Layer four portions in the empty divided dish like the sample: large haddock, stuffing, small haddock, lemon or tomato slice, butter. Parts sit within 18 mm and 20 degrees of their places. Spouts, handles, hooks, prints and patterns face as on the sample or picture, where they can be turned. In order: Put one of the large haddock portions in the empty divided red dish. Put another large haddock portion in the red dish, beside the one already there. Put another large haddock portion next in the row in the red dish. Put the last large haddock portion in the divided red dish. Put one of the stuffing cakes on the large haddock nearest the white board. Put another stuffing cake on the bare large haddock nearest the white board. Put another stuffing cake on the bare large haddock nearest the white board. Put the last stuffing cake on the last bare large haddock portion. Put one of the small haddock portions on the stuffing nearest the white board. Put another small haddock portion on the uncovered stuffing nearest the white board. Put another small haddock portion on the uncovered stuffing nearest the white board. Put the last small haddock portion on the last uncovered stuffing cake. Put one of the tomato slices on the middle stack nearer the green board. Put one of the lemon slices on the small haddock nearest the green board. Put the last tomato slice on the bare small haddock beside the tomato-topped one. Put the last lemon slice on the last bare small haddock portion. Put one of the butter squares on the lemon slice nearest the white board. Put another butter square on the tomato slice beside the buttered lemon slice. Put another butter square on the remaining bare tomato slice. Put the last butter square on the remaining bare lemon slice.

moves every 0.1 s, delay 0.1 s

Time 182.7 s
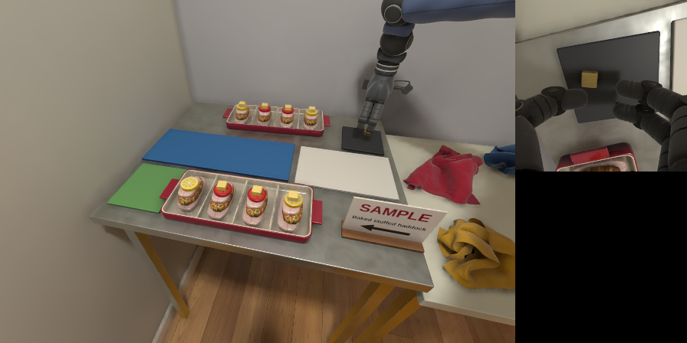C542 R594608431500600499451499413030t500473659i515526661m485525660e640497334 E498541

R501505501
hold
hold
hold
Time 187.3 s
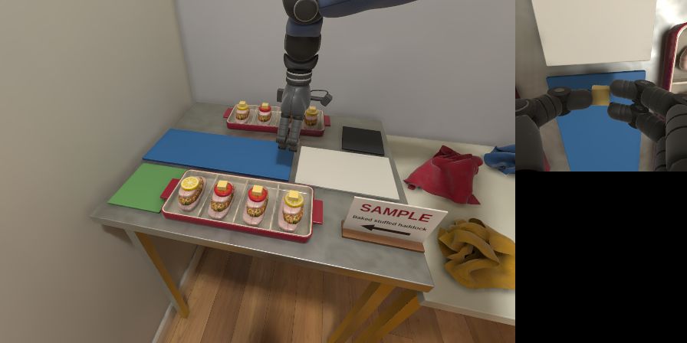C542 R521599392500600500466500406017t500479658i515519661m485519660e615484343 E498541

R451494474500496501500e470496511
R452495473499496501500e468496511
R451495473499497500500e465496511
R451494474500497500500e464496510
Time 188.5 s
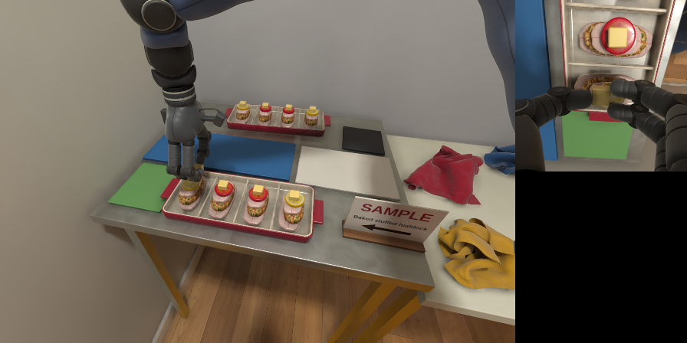C542 R461596360501600500480501402017t500479658i515519661m485519660e566477353 E498541

R495512496500499501500
R499506498
R499502499
hold
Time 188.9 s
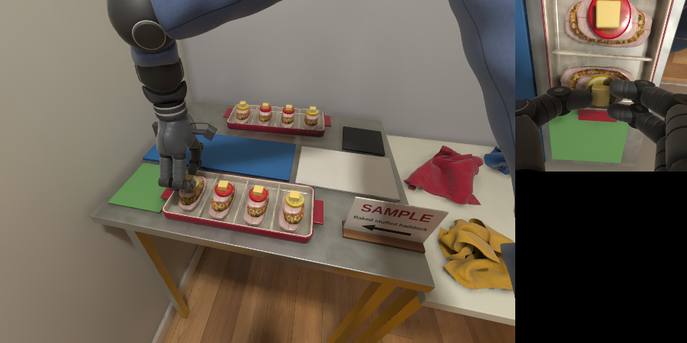C542 R457602357500600500481500402017t500478659i515519660m485518659e562481355 E498541

hold
hold
Ri500499500
R499500499t500500499i500499500m500499500
Rt500498500i500502500m500502500
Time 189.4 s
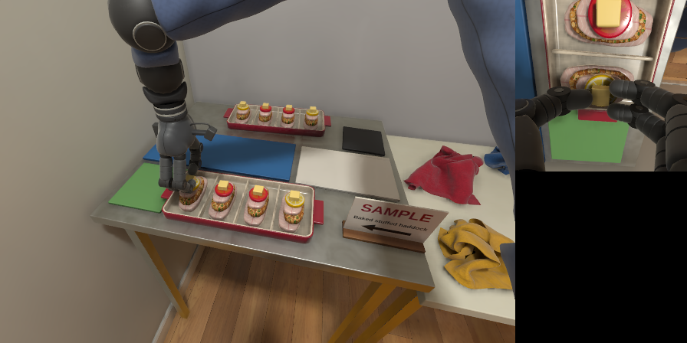C542 R457602357500600500481500402018t500478659i515519660m485518659e562481356 E498541

Rt500497500i500503500m500503500
R499498499t500496500i500505500m500505500
R499496499t500493500i500509500m500508500
R499492499t500487502i500516503m500515504
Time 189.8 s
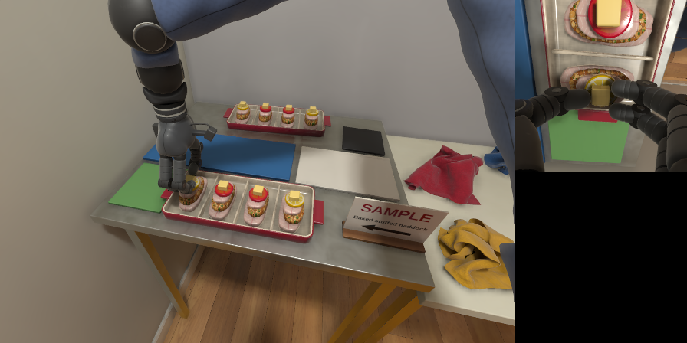C542 R457602357500600500481500402023t500475659i515522660m485521659e562481356 E498541

R500486498t500487505i500514506m500515507
R503477498
R507468497
R513463496e518480485
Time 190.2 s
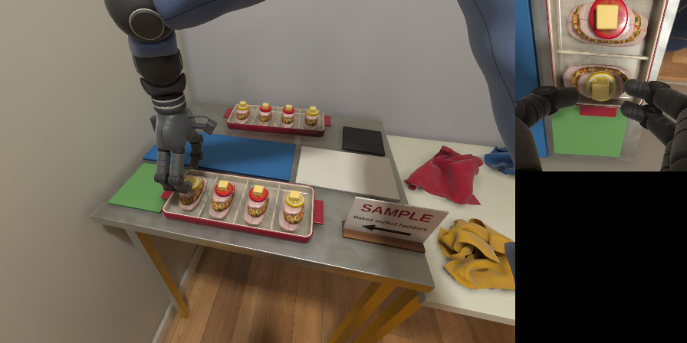C542 R458597357500600500482500402053t500461663i515537666m485537666e563478354 E498541

R520463495e524479483
R524466494e527483484
R525471494t500500501e527488486
R521478495e522490487
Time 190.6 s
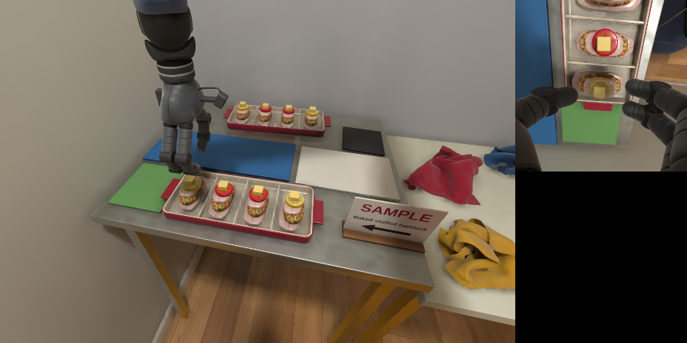C542 R466582356499600500481500402055t500460664i515538666m485538666e574469347 E498541

R515484496e514486485
R507492497e506489489
hold
hold
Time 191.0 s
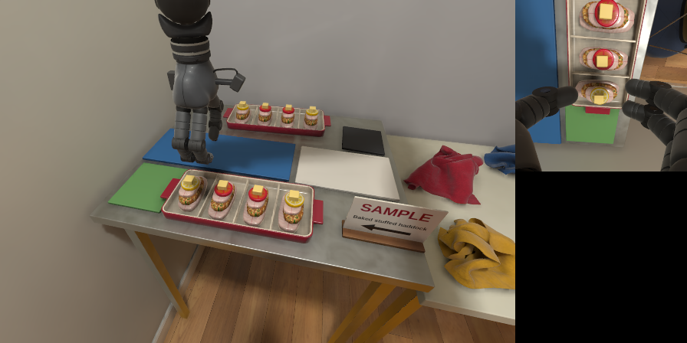C542 R473575354499600500482500402055t500460665i515538666m485538666e580464341 E498541

R499499500
hold
hold
hold
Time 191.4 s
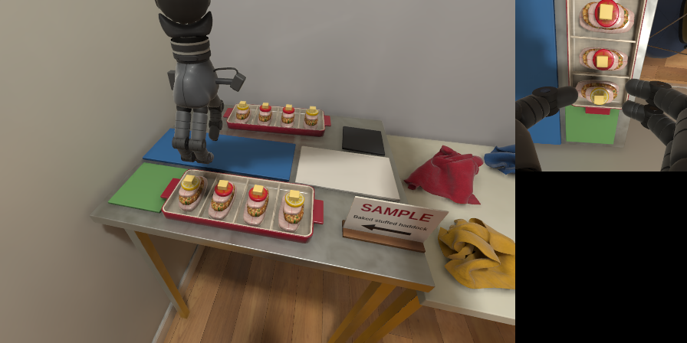C542 R473575355500600500481500402055t500460665i515538666m485538666e581464340 E498541

hold
hold
hold
hold
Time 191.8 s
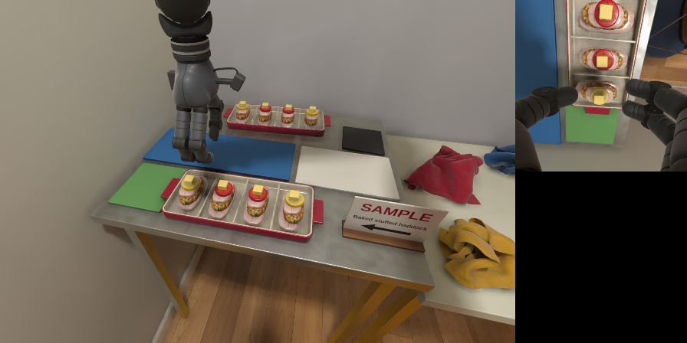C542 R473575355500600500481500402055t500460665i515538666m485538666e580464341 E498541

hold
hold
hold
hold
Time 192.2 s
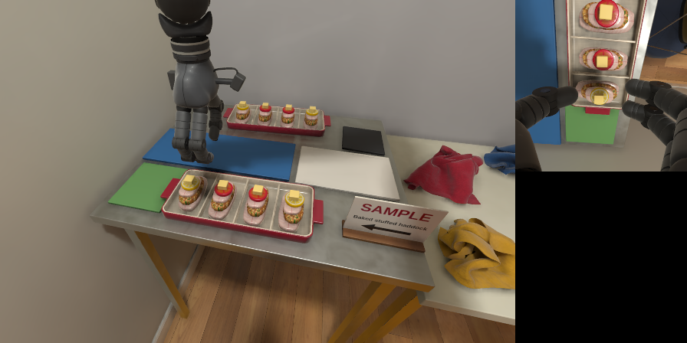C542 R473575355500600500481500402055t500460665i515538666m485538666e580464341 E498541

done
